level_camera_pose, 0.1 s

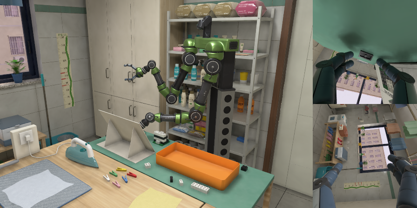R -264 375 2188, -100 0 0, 0 -100 0, 106, tips 0 -63 146, 12 61 147, -12 61 147. L -219 817 1869, -64 61 46, -41 23 -88, 53, tips 0 36 145, 12 -34 147, -12 -33 147. Base. Camera 840, 0 29 96, 100 0 0
R434594797400500500500400500106t500500500i500500500m500500500 L445704717436561546459523412053t500500500i500500500m500500500 B500500500

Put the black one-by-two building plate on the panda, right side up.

L445704717436562546459524412057t500504501
